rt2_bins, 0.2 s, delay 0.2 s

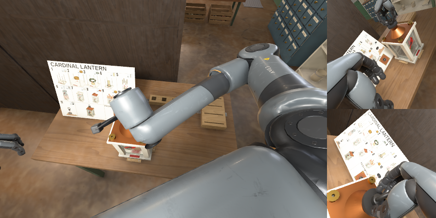R 414 -14 1128, 0 0 -100, 100 2 0, 25, tips 17 25 124, 25 66 125, 6 66 125, -13 42 57. L 385 330 1167, -1 0 -100, -50 87 1, 45, tips 17 -16 123, 26 -77 125, 6 -77 125, -13 -40 66. Base. Head -23 57. Camera 114 -26 1594, 50 -21 -84, -39 -92 0

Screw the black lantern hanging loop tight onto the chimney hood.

0 128 127 128 128 127 205 146 128 130 128 128 128 128 128 128 128 128 127 131 128 128 128 128 128 128 137 128 128 128 128 128 128 128 128 128 128 128 128 128 128 128 128 128
